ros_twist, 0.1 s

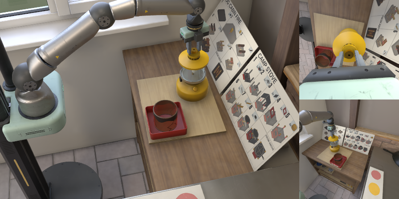R 728 61 1068, 1 0 -100, 98 21 1, 35. Base. Camera 329 -1199 2209, 10 66 -74, 98 -20 -5

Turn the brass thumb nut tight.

twist: {linear: {x: 0.003, y: -0.001, z: 0.000}, angular: {x: 0.00, y: 0.00, z: 2.09}}
gripper: {position: 0.035}
cmd_vel: {linear: {x: 0.000, y: 0.000}, angular: {z: 0.00}}
